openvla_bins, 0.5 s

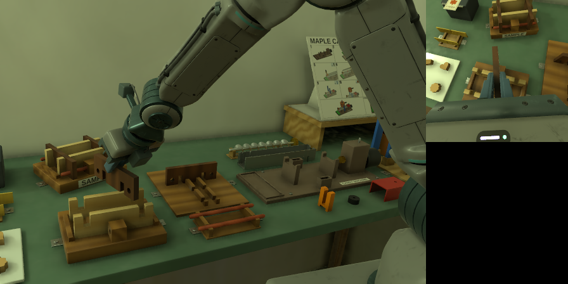R -204 47 829, -53 50 68, 70 -20 69, 11. Base. Camera 1377, 8 -93 -36

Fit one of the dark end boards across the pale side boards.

90 145 105 123 182 150 0 128 128 128
